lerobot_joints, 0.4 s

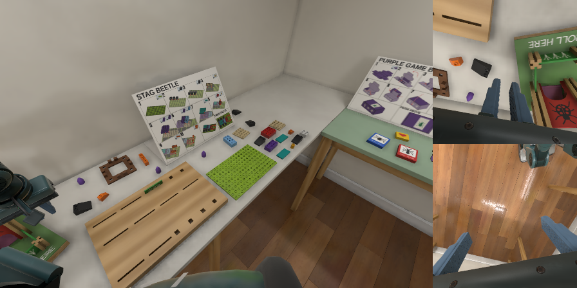R joints 38 111 -33 133 -73 83 -150, 271 -388 281, 1 1 -100, 0 100 1, 110. L joints 92 118 -114 125 61 -68 73, 235 528 118, 14 22 -97, -85 52 -1, 16. Torso joints 408. Base. Camera 110 22 584, 72 20 -66, 27 -96 0
{"right_j1.pos": 38.2, "right_j2.pos": 111.3, "right_j3.pos": -32.6, "right_j4.pos": 133.3, "right_j5.pos": -72.8, "right_j6.pos": 83.4, "right_j7.pos": -150.1, "right_grip.pos": 100, "left_j1.pos": 92.2, "left_j2.pos": 117.9, "left_j3.pos": -113.7, "left_j4.pos": 125.4, "left_j5.pos": 61.1, "left_j6.pos": -67.8, "left_j7.pos": 73.5, "left_grip.pos": 14, "t1.pos": 408.2, "forward.pos": 0.0, "left.pos": 0.0, "turn_left.pos": 0.0}

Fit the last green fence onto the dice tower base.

{"right_j1.pos": 38.3, "right_j2.pos": 111.3, "right_j3.pos": -32.2, "right_j4.pos": 133.1, "right_j5.pos": -72.5, "right_j6.pos": 83.8, "right_j7.pos": -150.2, "right_grip.pos": 100, "left_j1.pos": 90.9, "left_j2.pos": 105.7, "left_j3.pos": -113.3, "left_j4.pos": 126.0, "left_j5.pos": 63.4, "left_j6.pos": -62.7, "left_j7.pos": 54.2, "left_grip.pos": 14, "t1.pos": 406.3, "forward.pos": 0.0, "left.pos": 0.0, "turn_left.pos": 0.0}
